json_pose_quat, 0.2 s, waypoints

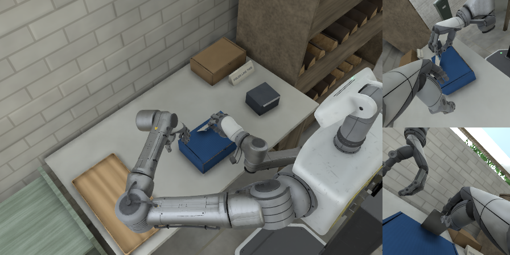R 553 2 966, 74 -2 -67, 67 -2 74, 0, tips 18 46 132, 24 59 134, 7 60 134, -11 57 130. L 583 170 963, -5 11 -99, 1 99 10, 59, tips 12 -13 134, 25 -88 136, 6 -88 136, -12 -89 132. Base. Camera -86 624 2173, 46 -37 -81, -67 -74 -4
{"right": {"position": [0.553, 0.002, 0.966], "rotation": [0.291, 0.656, 0.637, 0.281], "gripper": 0.000, "thumb": [0.018, 0.046, 0.132], "index": [0.024, 0.059, 0.134], "middle": [0.007, 0.060, 0.134], "ring": [-0.011, 0.057, 0.130]}, "left": {"position": [0.583, 0.170, 0.963], "rotation": [0.027, -0.005, -0.998, -0.053], "gripper": 0.059, "thumb": [0.012, -0.013, 0.134], "index": [0.025, -0.088, 0.136], "middle": [0.006, -0.088, 0.136], "ring": [-0.012, -0.089, 0.132]}, "base": [0.000, 0.000, 0.000]}

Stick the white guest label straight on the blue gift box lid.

{"right": {"position": [0.531, 0.003, 0.944], "rotation": [0.291, 0.661, 0.631, 0.282], "thumb": [0.013, 0.054, 0.130], "index": [0.023, 0.054, 0.132], "middle": [0.007, 0.057, 0.133]}, "left": {"position": [0.585, 0.129, 0.953], "rotation": [0.021, -0.005, -0.998, -0.052], "gripper": 0.058, "thumb": [0.013, -0.014, 0.134], "middle": [0.006, -0.089, 0.136], "ring": [-0.012, -0.090, 0.132]}}
